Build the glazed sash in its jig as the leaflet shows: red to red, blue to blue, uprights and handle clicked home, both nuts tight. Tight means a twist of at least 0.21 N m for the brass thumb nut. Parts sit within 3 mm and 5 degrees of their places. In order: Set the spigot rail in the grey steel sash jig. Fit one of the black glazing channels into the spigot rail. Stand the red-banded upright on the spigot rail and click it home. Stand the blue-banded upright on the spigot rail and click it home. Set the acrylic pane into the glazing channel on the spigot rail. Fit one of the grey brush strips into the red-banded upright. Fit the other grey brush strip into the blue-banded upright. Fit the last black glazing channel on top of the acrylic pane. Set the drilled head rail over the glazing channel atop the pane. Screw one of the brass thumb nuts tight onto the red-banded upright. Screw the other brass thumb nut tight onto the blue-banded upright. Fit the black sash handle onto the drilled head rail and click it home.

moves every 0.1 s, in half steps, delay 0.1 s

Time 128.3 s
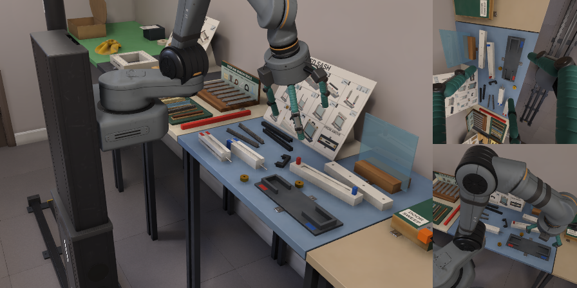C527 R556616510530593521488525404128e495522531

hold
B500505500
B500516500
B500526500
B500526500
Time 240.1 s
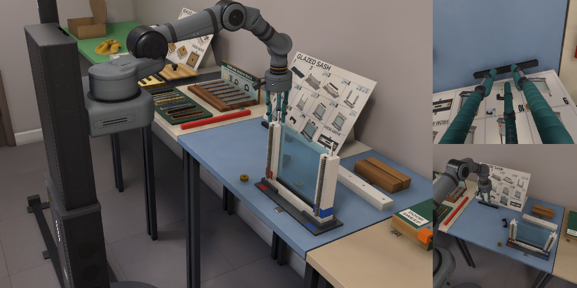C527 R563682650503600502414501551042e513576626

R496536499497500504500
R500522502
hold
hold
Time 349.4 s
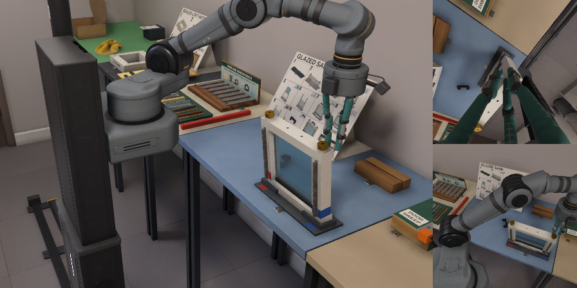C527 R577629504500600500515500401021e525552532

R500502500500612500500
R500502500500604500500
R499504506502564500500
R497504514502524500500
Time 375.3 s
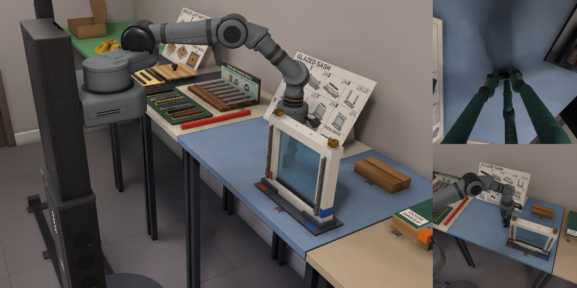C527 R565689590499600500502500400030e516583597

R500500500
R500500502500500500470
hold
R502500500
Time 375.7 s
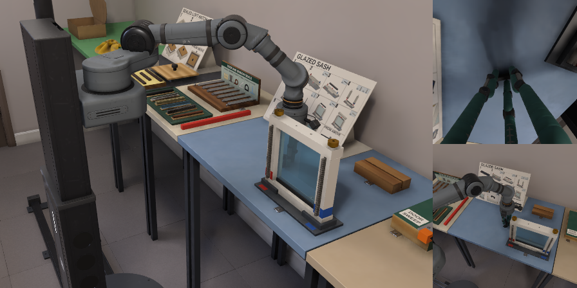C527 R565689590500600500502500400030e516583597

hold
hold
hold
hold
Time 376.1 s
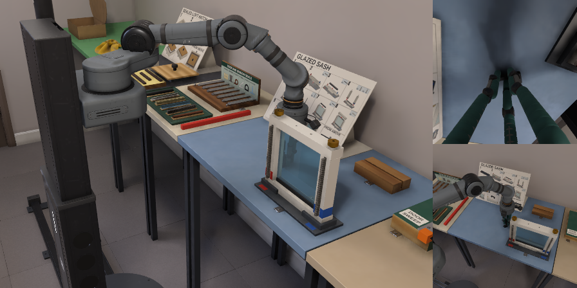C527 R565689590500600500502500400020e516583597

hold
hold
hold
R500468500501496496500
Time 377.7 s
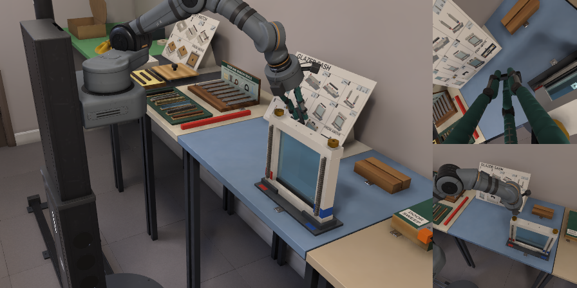C527 R569638572545584530553502415019e489554579

R505440418514486448500e465530426
R496446412510490443500e456546429
R488452408507494440500e458556427
R480464407504496436500e467552423
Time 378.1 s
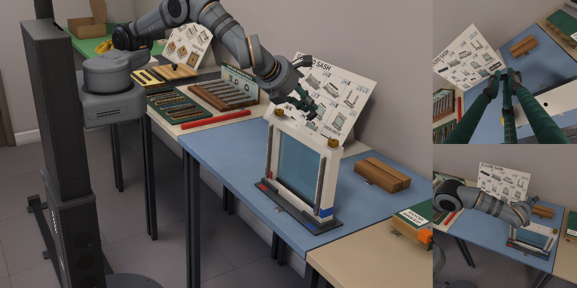C527 R570624555568560543560488421019e482560563

R474476410502498433500e476558420
R468494417502496435500e487578416
R466508433499494441500e494600424
R473522458498494455500e498598447
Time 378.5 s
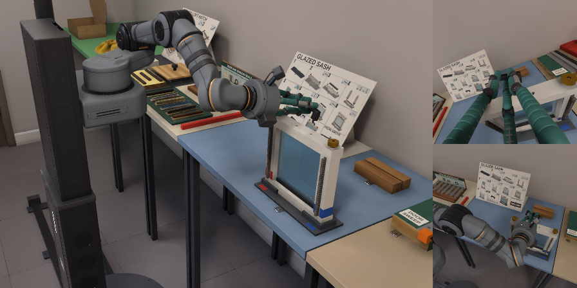C527 R565618535586522546550462422019e476572547

R483528481500494469500
R492520497501496484500
hold
hold
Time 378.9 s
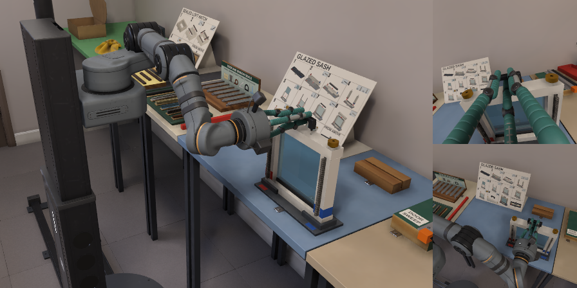C527 R560622529587500549542450424019e476590538

R500500502500500502500
hold
R502502500
R502506500
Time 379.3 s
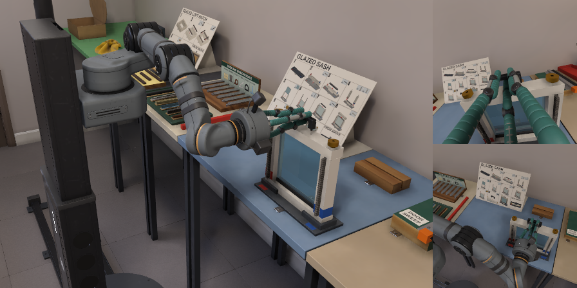C527 R560622529587500549542450424019e476589538

R502508500
R500510500
R500512500
R500512500
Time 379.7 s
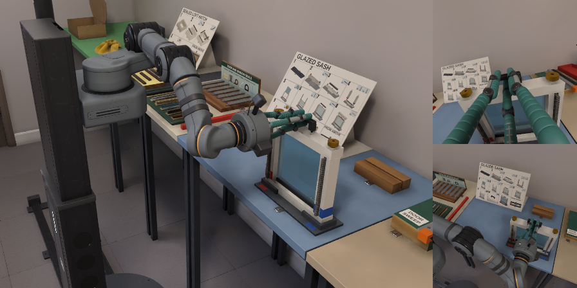C527 R561624529587500549542450424019e477590538

R500510500
hold
hold
hold
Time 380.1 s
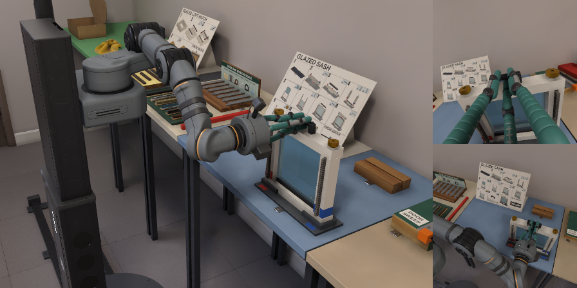C527 R561626529587500549542450424019e477592538

R500500500
R500500500500498500510
R500498500500498500505
R500496498
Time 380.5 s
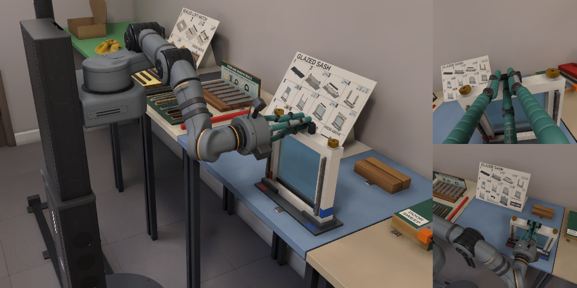C527 R561626529587500549543450425021e477592537

R493496495
R483498491
R480498488
R481500490
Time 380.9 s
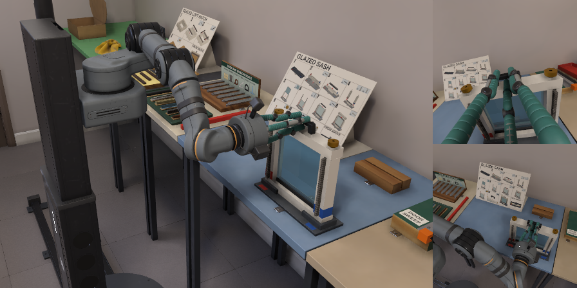C527 R558625528587500549543450425024e476592537

hold
R498500500
hold
hold
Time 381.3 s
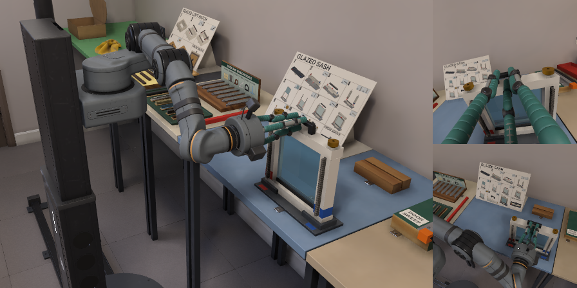C527 R557625527587500549543450425024e475592536

R500482500500500500476
R502466500
R513472508
R522490512
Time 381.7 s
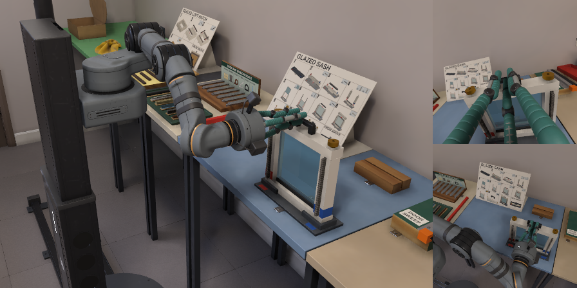C527 R557621527587500549543450425013e475589537

R528500515
R524502513
R513500508
hold
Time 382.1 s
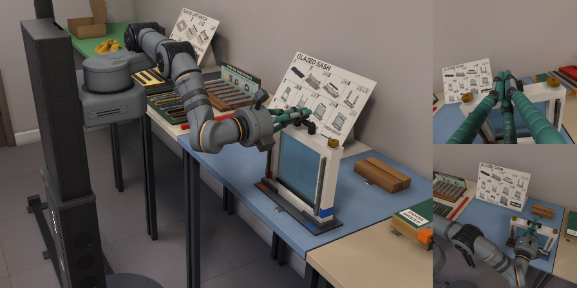C527 R562621530587500550543450425002e477588538

hold
hold
hold
R500506500
R500512500
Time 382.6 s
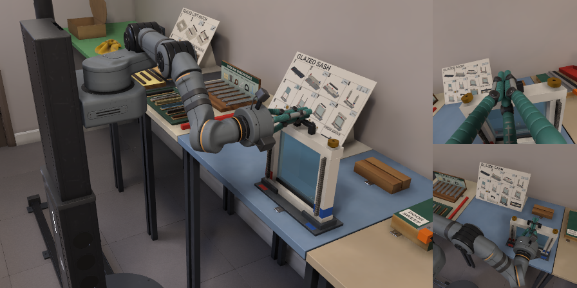C527 R562620530587500549543450425002e478587539

R500514500
R500514500
R502520500
R502526500
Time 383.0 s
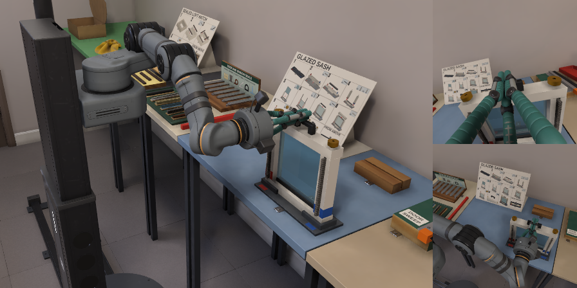C527 R562622530587499549542450424002e478589538

R502528500
R502530500
hold
hold
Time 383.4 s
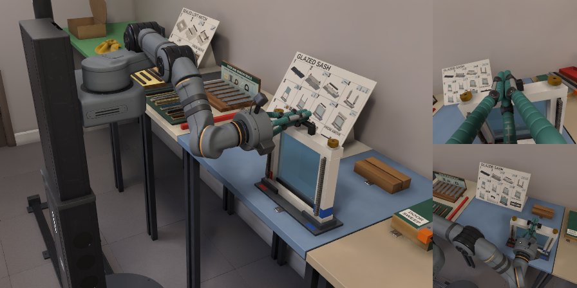C527 R562622530587497549541450424002e478591538

R500504500497500508540
R493478495497498508540
R476456485499498504540
R456444476498500500540
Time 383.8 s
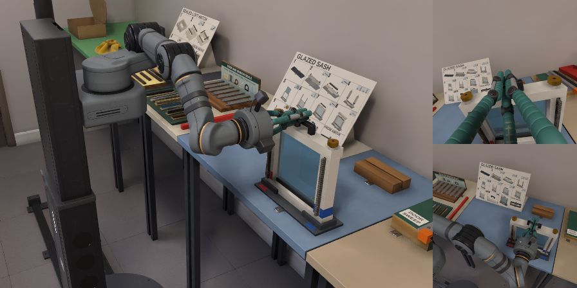C527 R562621530587500550543450425009e477587538

R444446471498500500540
R448452472500500500540
R460464476502500500540
R471474482500498500540e486484489
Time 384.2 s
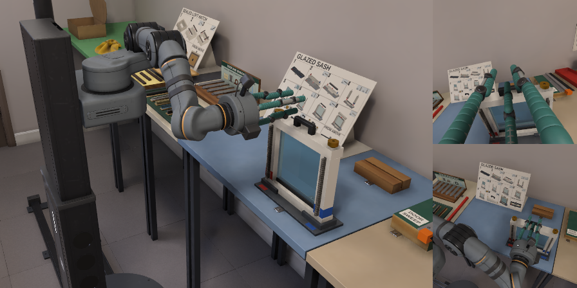C527 R551609524587501549543450425044e470580537

R483484491500498500540e496490489
R494494497500498498538e501496494
hold
R502500500500500500500
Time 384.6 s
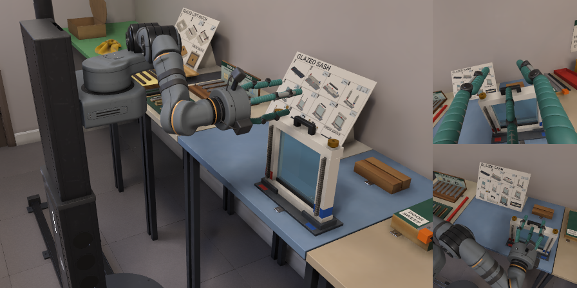C527 R547605522587501550543450425080e468577535

hold
hold
R500502500
hold
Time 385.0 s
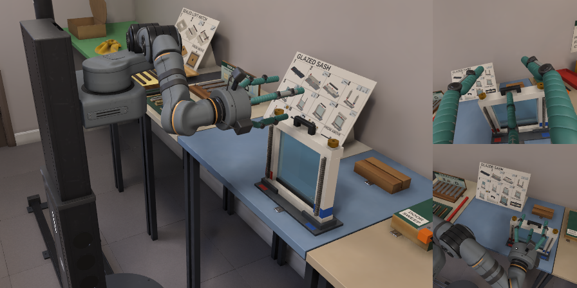C527 R547605522587501550543450425100e469577535

hold
hold
hold
hold
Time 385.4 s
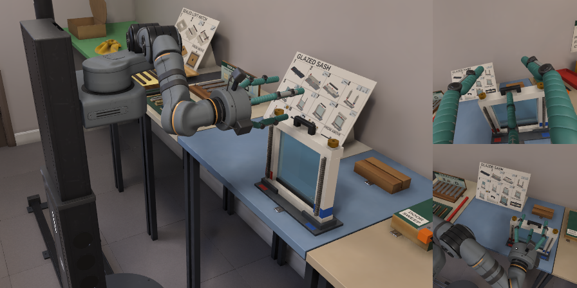C527 R547606522587501550543450425100e469577535

hold
hold
hold
hold
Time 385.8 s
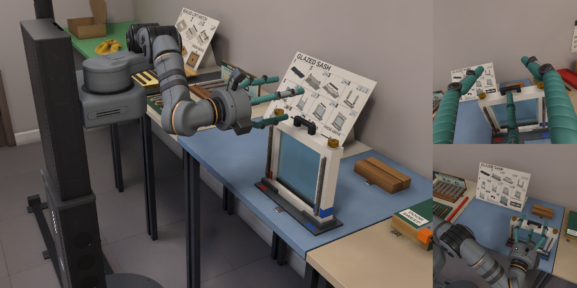C527 R547606522587501550543450425100e469577535

done
